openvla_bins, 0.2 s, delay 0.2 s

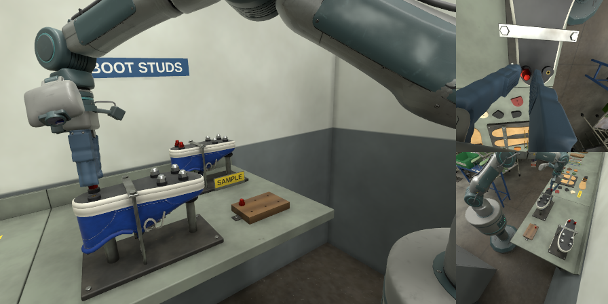R -282 56 473, 11 99 12, 29 8 -95, 20. Camera 353, -7 -97 -25

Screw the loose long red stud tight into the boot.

130 128 131 122 41 105 58
